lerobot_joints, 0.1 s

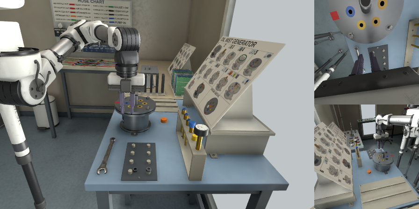R joints -68 111 71 135 61 88 31, 545 -32 976, 0 0 -100, 98 -19 0, 20. Torso joints 575. Camera 485 -579 1237, 26 88 -40, 96 -26 5
{"j1.pos": -68.4, "j2.pos": 111.4, "j3.pos": 70.7, "j4.pos": 135.2, "j5.pos": 61.5, "j6.pos": 87.8, "j7.pos": 31.2, "grip.pos": 18, "t1.pos": 575.2}

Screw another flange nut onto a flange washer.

{"j1.pos": -57.6, "j2.pos": 109.0, "j3.pos": 74.9, "j4.pos": 133.7, "j5.pos": 65.8, "j6.pos": 87.0, "j7.pos": -1.4, "grip.pos": 18, "t1.pos": 575.3}
